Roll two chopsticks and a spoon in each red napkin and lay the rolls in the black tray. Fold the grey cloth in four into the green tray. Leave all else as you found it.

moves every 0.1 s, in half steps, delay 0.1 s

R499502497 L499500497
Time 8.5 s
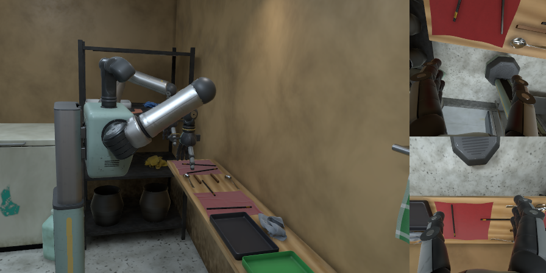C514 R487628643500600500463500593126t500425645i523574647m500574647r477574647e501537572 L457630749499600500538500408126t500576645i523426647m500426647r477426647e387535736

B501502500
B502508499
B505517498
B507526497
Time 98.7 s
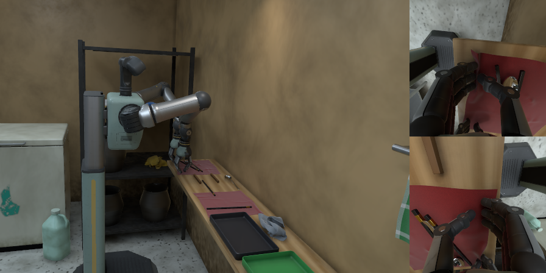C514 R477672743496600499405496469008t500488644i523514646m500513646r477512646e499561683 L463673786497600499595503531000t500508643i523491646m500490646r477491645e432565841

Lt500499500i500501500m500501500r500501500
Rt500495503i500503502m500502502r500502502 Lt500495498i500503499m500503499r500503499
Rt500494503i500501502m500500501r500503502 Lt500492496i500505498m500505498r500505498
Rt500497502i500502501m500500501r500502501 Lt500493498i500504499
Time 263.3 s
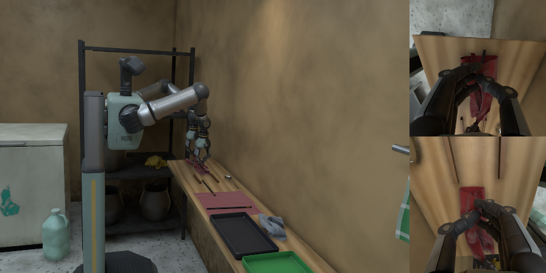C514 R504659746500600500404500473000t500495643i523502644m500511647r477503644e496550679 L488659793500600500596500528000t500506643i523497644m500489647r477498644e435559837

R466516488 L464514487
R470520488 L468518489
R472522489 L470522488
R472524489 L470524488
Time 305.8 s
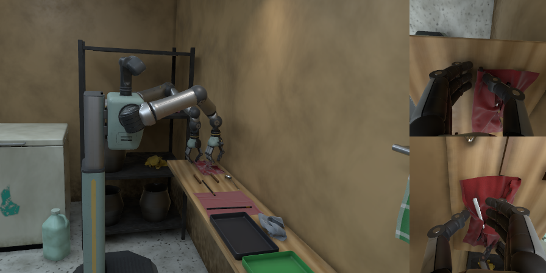C514 R525657757505600502412505453029t500476645i523523647m500523646r477523647e494555692 L491673794500600500596500527018t500518644i523482646m500482646r477482646e440565835

Lt500499500
L498504499t500495498i500503499m500503499r500503499
Lt500501500i500499500m500499500r500499500
Lt500497499i500501499m500502499r500502499
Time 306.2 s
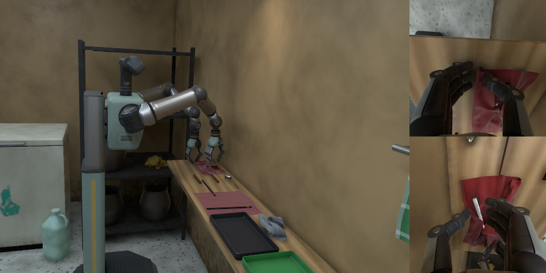C514 R525657757505600502412505453029t500476645i523523647m500523646r477523647e494555692 L491673794500600500596499527016t500517644i523484646m500484646r477483646e440565835

L498502499t500502502i500500501m500500501r500500501
L500502500t500498502i500503501m500504501r500504501
L503502499i500503501
L504502500t500498500i500501500m500502500r500502500
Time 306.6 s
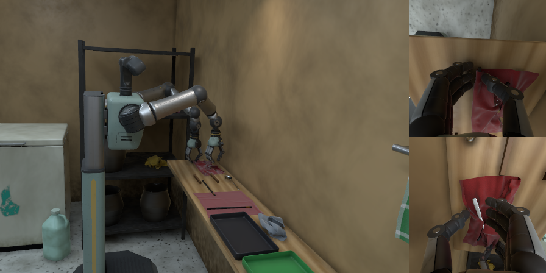C514 R525657757505600502412505453029t500476645i523523647m500523646r477523647e494555692 L491673794500600500596500527013t500515644i523484647m500485647r477484647e440565834

Lt500493497i500505498m500505498r500505498
L502504501t500488495i500508497m500507497r500507497
L502502501t500487494i500508497m500508497r500508497
Lt500489495
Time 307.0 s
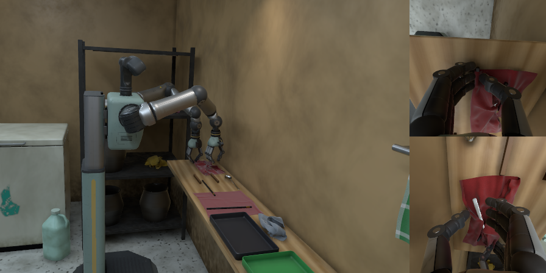C514 R525657757505600502412505453029t500476645i523523647m500523646r477523647e494555692 L492673795500600500596500527005t500510643i523489645m500488646r477489646e441565834

L501502498t500493497i500502500m500507498r500504499
Lt500497500i500500501
Lt500496499
Lt500495498i500501500m500507498r500503499
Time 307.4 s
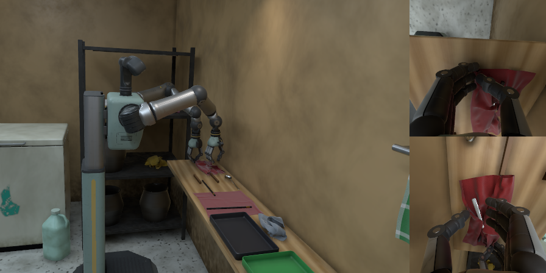C514 R525657757505600502412505453029t500476645i523523647m500523646r477523647e494555692 L493673795500600500596500527000t500505641i523494644m500489646r477492645e441565834

Rt500499500i500501500m500501500r500501500 Lt500494497i500502499m500508497r500504499
L498504499
Rt500497500i500502500m500502500r500503500 Lt500495498i500501500m500507497
R496500498500498500500t500498500i500502500m500502500r500502500 Lt500498500i500498501m500506498r500501500
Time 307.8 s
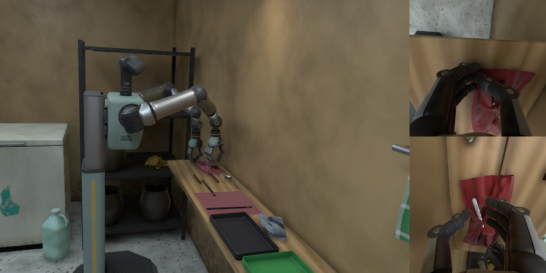C514 R525657757505600502412505453030t500475645i523523647m500523646r477523647e494555692 L493672795500600500596500527000t500505641i523495644m500489647r477493645e441565834

R493500497t500497500i500503500m500503500r500503500 Lt500501501m500505498r500499500
R492500498500498500500 Lt500502502i500497502m500504499r500498501
R490500498499496502500t500497500i500503500m500503500r500503500 L496502498i500498501
R488500497499496502500 L493500497
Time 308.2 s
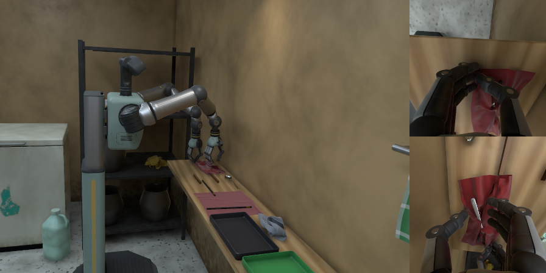C514 R524657757505600502412505452036t500473645i523526647m500526647r477526647e494554691 L493672795500600500596500527000t500506642i523493645m500489647r477493645e441565834

R488500497499496502500t500497500i500502500m500503500r500502500 L489496495m500504499
R488498497499496502500t500497500i500502500r500502500 L487494494t500499500r500501500
R486498496499494502500t500497500i500503500m500502500r500503500 L485494495t500504502i500501501m500502500r500501501
R485498495499494502500t500497500i500503500m500503500r500503500 L483496494i500502501m500504501r500503501
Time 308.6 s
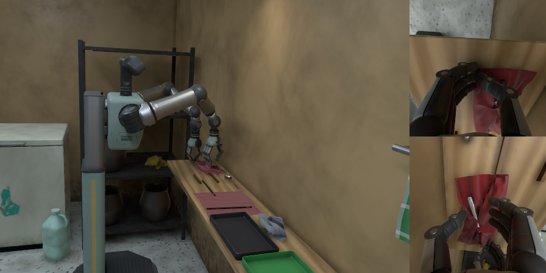C514 R521657757503600501414503449042t500469645i523529647m500529647r477529647e493553691 L491671794500600500596500527000t500507643i523492645m500492646r477493646e440564835

R485500495499494502500 L481500493i500503501r500503501
R486500496t500497500i500503500m500503500r500503500 L479500492i500504500m500505500r500505500
R486500496501496503500 L476500491i500505500m500506499r500505500e495494502
R486500496501494503500t500497500i500503500m500503500r500503500 L476502491i500505500r500505500e495494502
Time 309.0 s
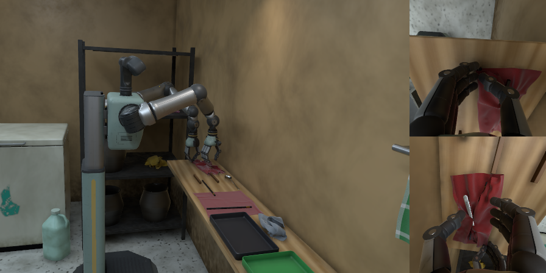C514 R519656756502600500416502446047t500467645i523532647m500532647r477532647e493553690 L488671793500600500596500527000t500511645i523495647m500494647r477495647e438564836

R488500497t500497500 L482502491t500494498i500502499m500504498r500502499
R495500497500498500500t500496500i500503500m500503500r500503500 Lt500488495i500504498m500507497r500504497
L496502498t500483492i500506496m500509495r500506496
Ri500502500m500502500r500502500 Lt500485493i500505497
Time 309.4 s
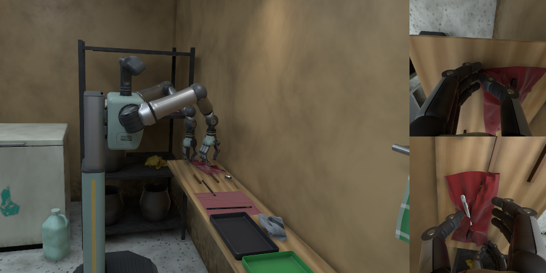C514 R517656756501600501418501443054t500463645i523535647m500535647r477535647e493552690 L484671792500600500596500527000t500508644i523500645m500496647r477501645e437563836

hold
Li500501500m500512495
hold
hold
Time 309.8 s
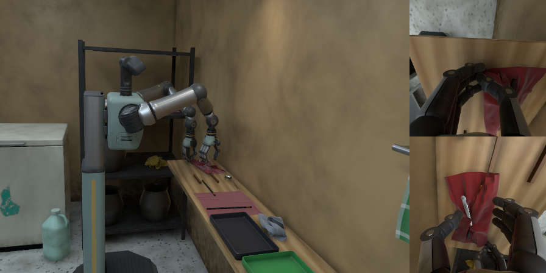C514 R517656756501600501418501443056t500462645i523536647m500536647r477536647e493552690 L484671792500600500596500527000t500505643i523504643m500493648r477505643e437563837

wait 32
Rt500499500i500502500m500501500r500502500
Rt500491502i500515502m500509502r500515502
Rt500478503i500534500m500522503r500534500
Rt500467501i500551490m500529501r500551490
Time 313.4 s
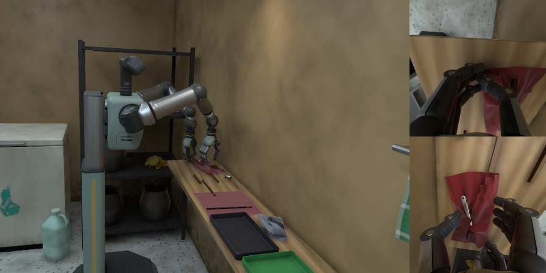C514 R517656756501600500418501443066t500458646i523545648m500541648r477545648e493552690 L484671792500600500596500527000t500505643i523504643m500493648r477505643e437563837

Rt500470498i500549482m500528498r500549482
Rt500482497i500527487r500532483
Rt500491497i500512492
Ri500508494r500506495
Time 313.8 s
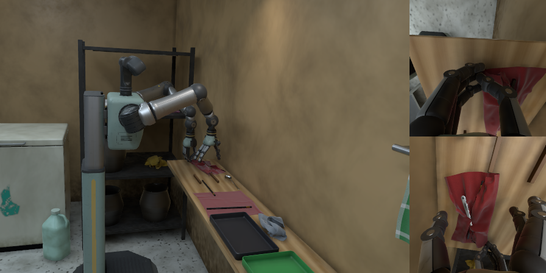C514 R517656756501600500418501443125t500428647i523595635m500571648r477596634e493552690 L484671792500600500596500527000t500505643i523504643m500493648r477505643e437563837

hold
hold
hold
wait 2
Rt500504500m500497499 L498496499t500492496i500499501m500511496r500499501
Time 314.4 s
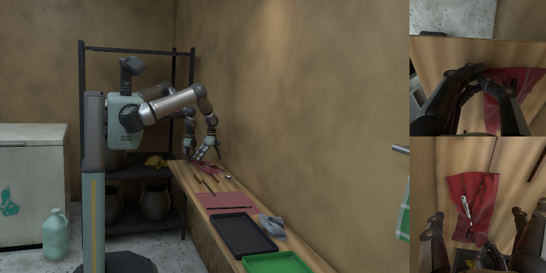C514 R517656756501600500418501443126t500424645i523603629m500573647r477602629e493552690 L484671792500600500596500527000t500505643i523504643m500493648r477505643e437563837

R498502499t500503501m500497501 L498492499t500491495i500499500m500512495
R498502499500498500500t500507502i500498502m500489503r500497502 L498490499t500495497i500496501m500508496r500496501
R500502500t500502500i500499500m500499500r500500499 L496490498t500499500i500493502m500504498r500493502
R500502500t500504499m500497498r500501499 L496488498t500506502i500488503m500497499r500487503
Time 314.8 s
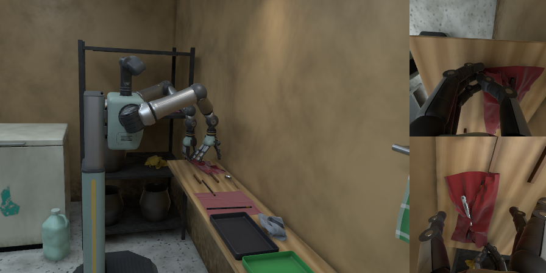C514 R517656756501600500418501443119t500430646i523602630m500566649r477600631e493552690 L484669792500600500596500527000t500506644i523500645m500493648r477501644e436562837

R498504499500498500500t500506499i500501499m500497498 L496488500t500503501i500492502m500500499r500491502
R498504499t500509499m500492499 L497488501t500505501i500492501m500497499r500492501
R500504500500498500500t500510500m500491500 L497488501t500502500i500498500m500499499r500497500
Rt500509500m500490500 L497490501t500505500i500495500m500496500r500495500
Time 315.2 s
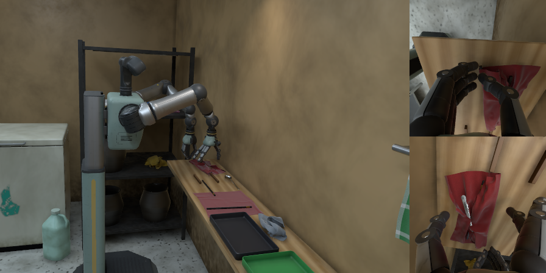C514 R517657756501600500419501442103t500438645i523600631m500559647r477603629e493553691 L483666793500600500596500527002t500511645i523491646m500491646r477491646e435561837

R500504500500498500500t500507500m500490500 L497490501500502500500t500502500i500498500m500498500r500498500
Rt500506500m500491500 L498490504500506500500t500505500i500495500m500496500r500495500
R499504502500498500500t500506500m500496500 L497490505500508500500t500502500i500498500m500498500r500498500
R499504502500496500500t500507500m500496500 L497490507500508500500t500503500i500497500m500496500r500497500
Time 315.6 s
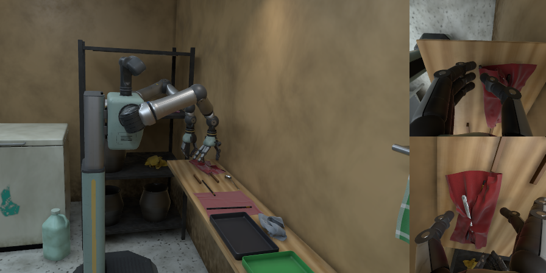C514 R517657757501600500419501441087t500445645i523601631m500550647r477603629e493553691 L483664794500600500597500525008t500514645i523488646m500488646r477488646e434560838

R500504500t500508500m500494499 L497490507500512500500m500498500
R500504500500498500500t500508497m500491494 L498490508500514500500t500503500i500498500m500498500r500497500
R500506500t500508495m500490490 L498490510500514500500t500502500i500498500
R502506501499498502500t500508493m500495493 L498490510500516500500t500502500m500498500
